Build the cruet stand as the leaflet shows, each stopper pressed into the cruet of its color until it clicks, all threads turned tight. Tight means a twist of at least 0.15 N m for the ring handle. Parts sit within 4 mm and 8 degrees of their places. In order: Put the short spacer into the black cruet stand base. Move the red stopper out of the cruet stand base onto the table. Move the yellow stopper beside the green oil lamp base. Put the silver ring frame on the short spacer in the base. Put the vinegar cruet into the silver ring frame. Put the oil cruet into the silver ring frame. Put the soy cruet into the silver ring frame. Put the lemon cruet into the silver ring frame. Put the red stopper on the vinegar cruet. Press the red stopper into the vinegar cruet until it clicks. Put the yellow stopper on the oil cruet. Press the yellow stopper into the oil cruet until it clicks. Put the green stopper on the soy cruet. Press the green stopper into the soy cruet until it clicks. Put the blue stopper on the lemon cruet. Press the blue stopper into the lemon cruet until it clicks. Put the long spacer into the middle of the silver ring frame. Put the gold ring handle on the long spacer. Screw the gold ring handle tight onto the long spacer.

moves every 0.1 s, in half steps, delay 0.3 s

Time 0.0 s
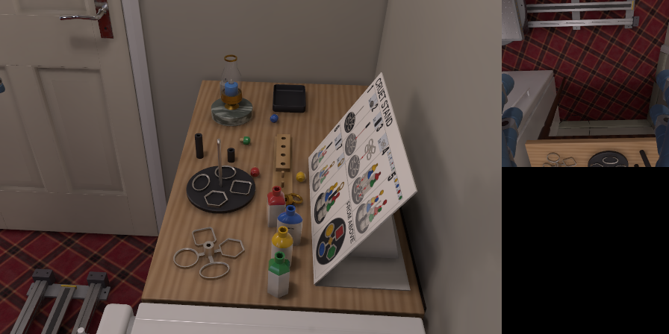C539 R357639469500600500506500600126t518426647i518574647m482574647r482426647e351516396

hold
B500502499
B500506496
B500513492
B500520488
B500527484
B499533480
B498539476
B498545472
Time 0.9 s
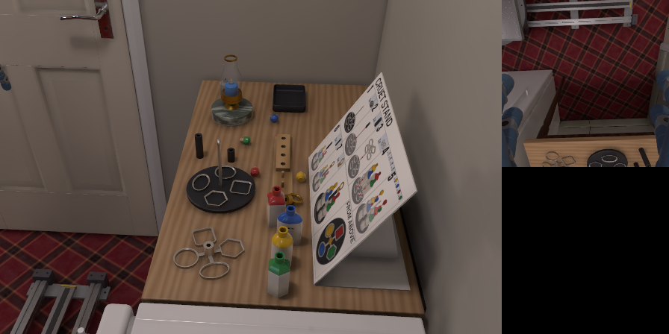C539 R360639471500600500507500600126t518426647i518574647m482574647r482426647e353516399

B497551469
B495556466
B493561464
B492565461
B490568459
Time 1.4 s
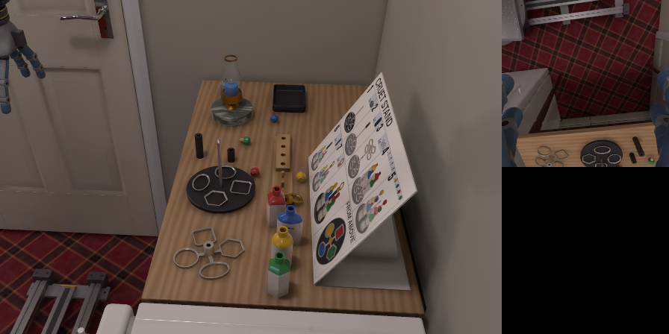C539 R373639485500600500515500599126t518426647i518574647m482574647r482426647e361516415

B487571457
B483573456
B481575455
B479576454
B476575454
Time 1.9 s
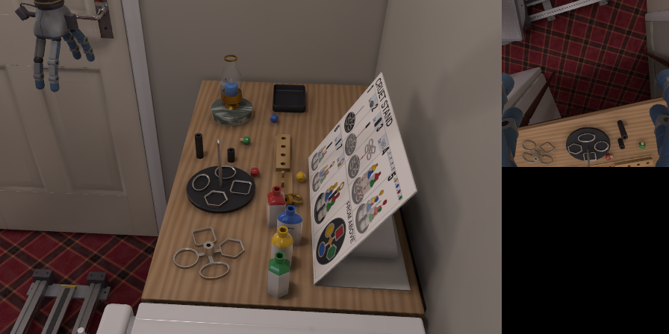C539 R395639510500600500530500596126t518426647i518574647m482574647r482426647e372516441

B473574454
B472572455
B470570456
B469566457
B469562459
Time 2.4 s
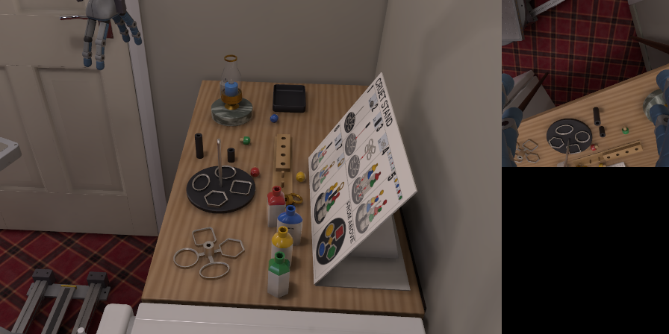C539 R417639535500600500544500590126t518426647i518574647m482574647r482426647e383516470

B469558461
B469553464
B470548466
B471543469
B474538472
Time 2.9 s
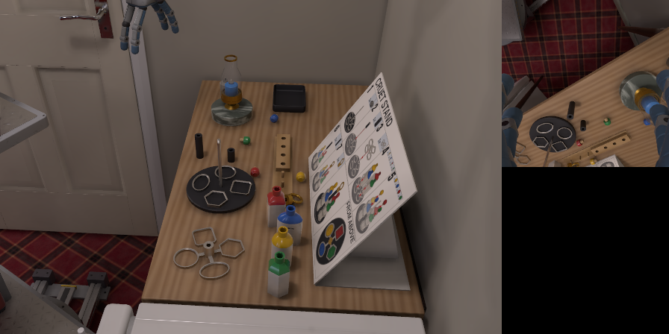C539 R436639554500600500557500582126t518426647i518574647m482574647r482426647e392516495

B477533476
B480527479
B483521483
B487516487
B491510492
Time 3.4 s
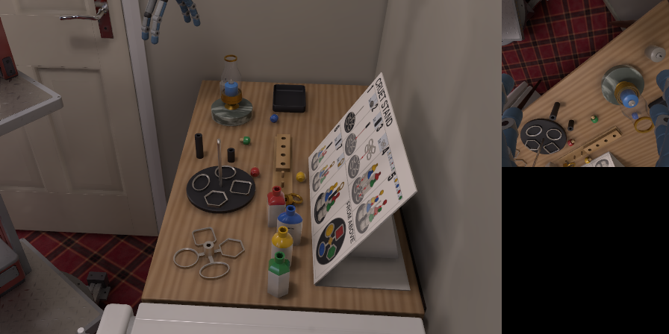C539 R447639566500600500566500575126t518426647i518574647m482574647r482426647e398516512

B496505496
hold
hold
hold
hold
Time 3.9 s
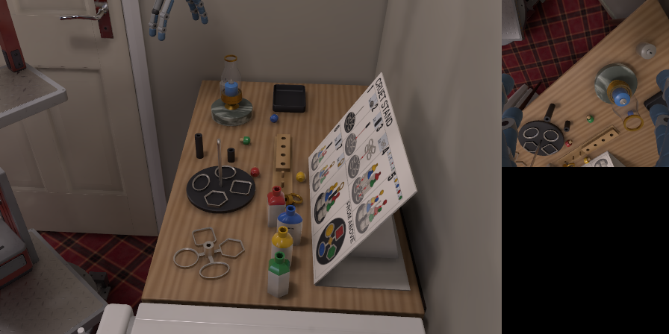C539 R451639570500600500569500573126t518426647i518574647m482574647r482426647e399516518

hold
R506500499503508501500t500501500
R514502497506518499500t500504500i500496500m500496500r500504500
R526506494513532498500t500507500i500493500m500493500r500507500
R534510487519546497500t500510500i500490500m500490500r500510500
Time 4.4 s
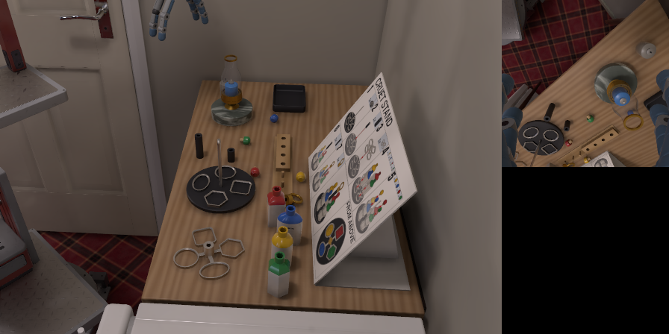C539 R451639570500600500569500573126t518426647i518574647m482574647r482426647e399516518

R544514480522560500500t500510500i500489500m500489500r500511500
R549518473525570501500t500509500i500489500m500489500r500511500
R550524466525578501500t500506500i500489500m500489500r500511500
R546528462526580503500t500505500i500489500m500489500r500511500
R542530459524580504500t500505500i500489500m500489500r500511500
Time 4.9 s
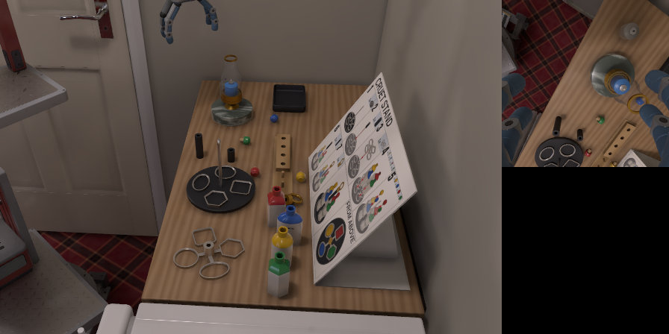C539 R458640568502599511588493547111t518437647i518563647m482563647r482437647e403516514

R538532454522578504500t500507500i500489500m500489500r500511500
R535534453519576502500t500508500i500489500m500489500r500511500
R534536452514572497500t500508500i500489500m500489500r500511500
R529536452509562491500t500508500i500489500m500489500r500511500
R525536452506552486500t500509500i500488500m500488500r500512500
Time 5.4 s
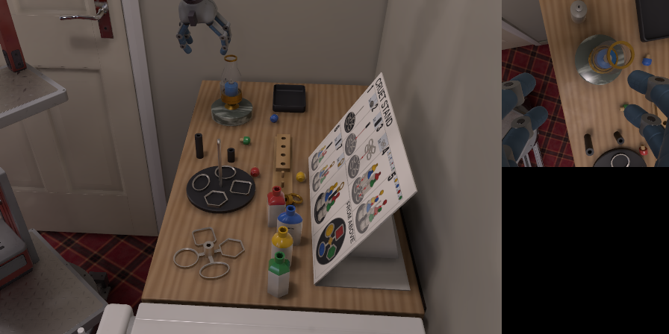C539 R471648558515595528596493472082t518448647i518546647m482546647r482454647e409516507

R521538453502540481500t500509500i500488500m500488500r500512500
R519538453500536478500t500509500i500494500m500494500r500506500
R516540452502540477500t500509500i500495500m500495500r500505500
R515544450507548479500t500510500
R515548445512558483500t500505499i500492498m500492498r500508498
